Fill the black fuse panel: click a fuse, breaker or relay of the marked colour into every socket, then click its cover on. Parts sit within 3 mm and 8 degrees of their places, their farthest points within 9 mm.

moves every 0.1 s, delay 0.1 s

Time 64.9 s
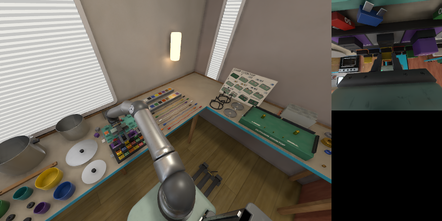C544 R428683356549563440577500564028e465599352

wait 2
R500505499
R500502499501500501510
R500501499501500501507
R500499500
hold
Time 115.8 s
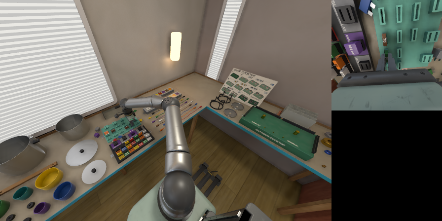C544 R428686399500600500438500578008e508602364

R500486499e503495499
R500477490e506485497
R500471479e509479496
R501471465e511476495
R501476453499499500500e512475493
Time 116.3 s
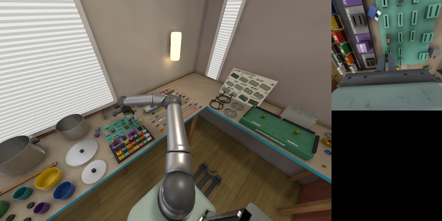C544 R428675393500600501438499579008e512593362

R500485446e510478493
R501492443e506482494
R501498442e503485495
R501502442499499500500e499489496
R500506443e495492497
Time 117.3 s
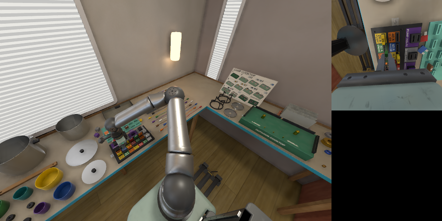C544 R429677340500600500437500577008e510583359

R500505500
hold
R500500500
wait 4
R500502500500499499500
R500504500
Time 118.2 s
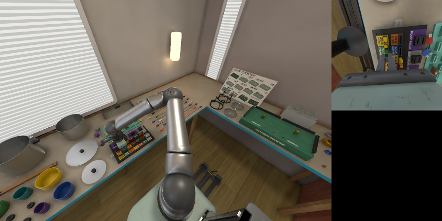C544 R429679339500600500436500577008e509584359

R500504500
R500503500
R500504500
R500505500
R500504500
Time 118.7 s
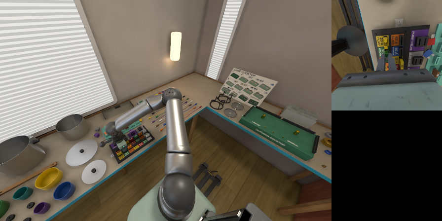C544 R429681339500600500436500577008e508585360

hold
hold
hold
R500503500
R500506500
R500508500
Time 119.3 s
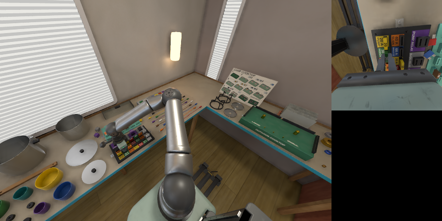C544 R429682339500600500436500577008e508586360

R500509500e498507502
R500508500e498508502
R500509500e499507502
hold
hold
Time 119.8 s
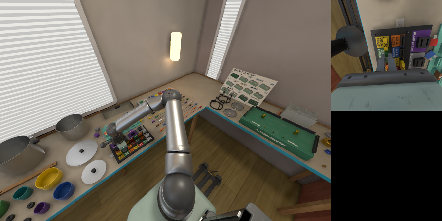C544 R428683339500600500436500577008e508587360

hold
R500505500
R500501500500500500510
hold
hold
hold
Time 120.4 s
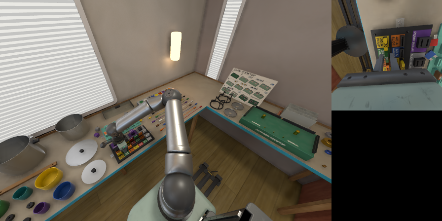C544 R429683339500600500436500577018e508586360

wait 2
R500492500
R498486502501502500500
R490488508502514501500e497493498
R480492516502527503521e491497499
R472496523502537505500e485498498
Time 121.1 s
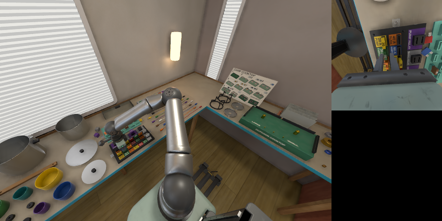C544 R426679342499600502448498586019e506584359

R468499527503543507500e481499498
R466502528502545508500e479501498
R467504527501545508500e478503498
R469507525501544508500e479506499
R472509523500541509500e481507499
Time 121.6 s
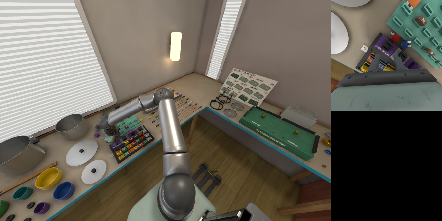C544 R408679356491599509529494596039e495585358

R479510518500532508500e487508500
R487509511500522505500
R493505506500511503500
hold
hold
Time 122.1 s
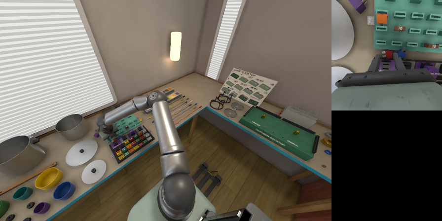C544 R399683364486598514567499574039e490588358

hold
hold
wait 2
R501511499
R501520499
R500520500
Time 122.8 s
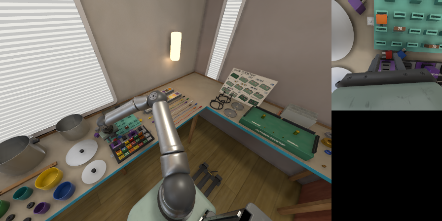C544 R400687363486598514567499574039e489590359

R500515500
R500509500
hold
hold
R500499500500500500462
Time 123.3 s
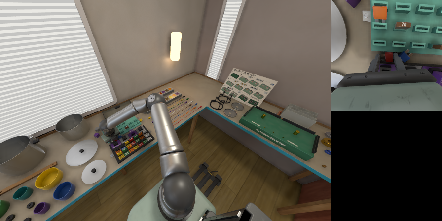C544 R400692363486598514567499574039e488592359

hold
hold
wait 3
R500495500
R500489500e503497500
R499476498499497498500e503491498
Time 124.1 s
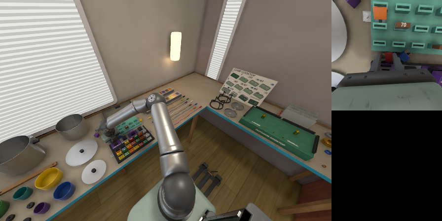C544 R400690363486598515567499574033e489591359

R496467493498494495500e498487495
R485471479496489492500e481492492
R474483465493484489500e463504490
R471504461492482487500e454519489
R475521465492483488500e455529489
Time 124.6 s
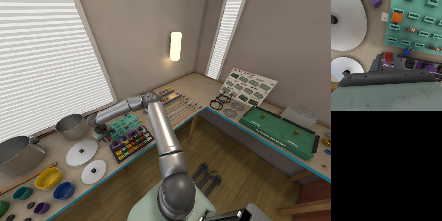C544 R392678352498600505550497586033e476591354

R484531479494488492500e468531493
R494532492496493496500
R499524498498496499500
R500514500
hold
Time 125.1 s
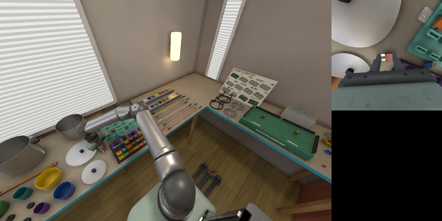C544 R386692344509600497534500594033e466603352

R500501501500501500511
R500500500
R500500500500500500500
hold
hold
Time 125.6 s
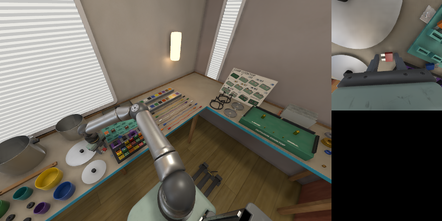C544 R386693345508600497535500594044e466603352

hold
R500497500
R500494500499498500500
R500493500495490503500
R500493500490481506500
R501495500487474509500e521518513
R500496500485469513500e523525514
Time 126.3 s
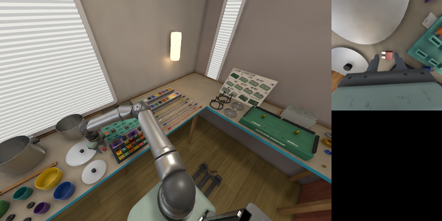C544 R386690345504599488514512598044e471606356

R500497500485468515500e523527512
R500497500486468517500
R500497500487468519500
R500497501488469521500e517533505
R500497500489470523500
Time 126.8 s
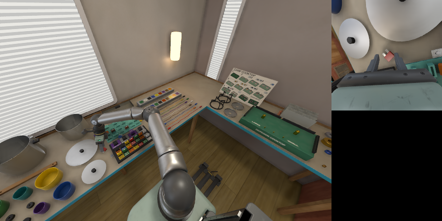C544 R386688345489591459449530581044e482622361

R501498500490472524500
R501498500492474524500
R500499500493477523492e508530497
R500499500494483519500
R501500499496489513500
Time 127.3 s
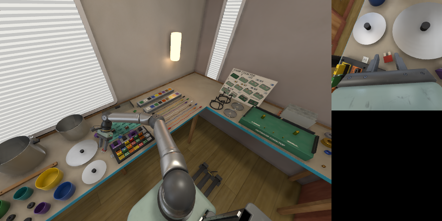C544 R386687345477574437409508542036e487638360

R501500500499495507500
hold
R500500500500500500500
hold
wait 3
R500506500
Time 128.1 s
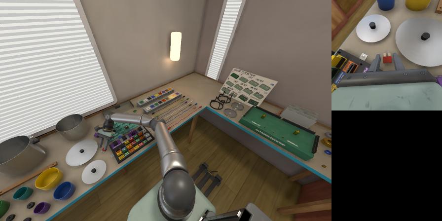C544 R387687345475571434406500535036e488639360

R500511500
R500512500
R500509501e499500500
Re500499500
R500501500
